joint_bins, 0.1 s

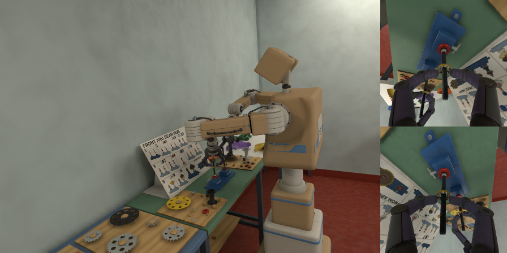R joints 98 21 -106 108 -52 -9 25, 405 -53 933, 22 38 -90, -87 50 0, 20, tips 0 -20 130, 0 17 131. L joints 88 25 -94 108 -61 -14 19, 406 68 922, 22 -38 -90, 87 50 0, 20, tips 0 20 130, 0 -17 131. Torso joints 519. Base. Camera -199 1174 1426, 54 -81 -20, -84 -53 -11

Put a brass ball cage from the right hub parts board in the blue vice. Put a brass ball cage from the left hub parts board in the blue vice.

122 127 124 124 133 124 123 11 128 128 128 128 127 128 128 127 119 125 137 127 125 11 128 127 128 128 130 128 127 128 128 128
